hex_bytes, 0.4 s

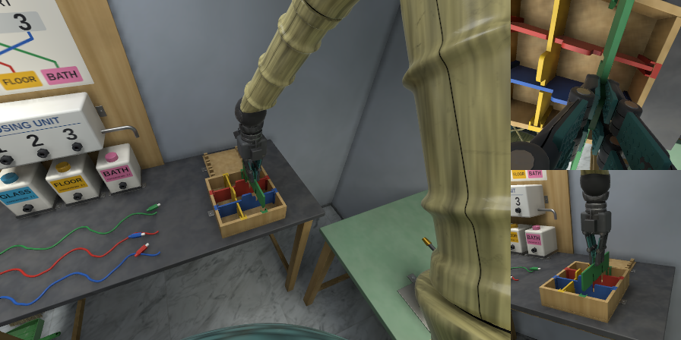R -9 537 570, 2 100 -3, 93 0 36, 5. Camera 1460, 0 67 74, 100 0 0

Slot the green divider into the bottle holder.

8298008DB7FD7DC802FFF
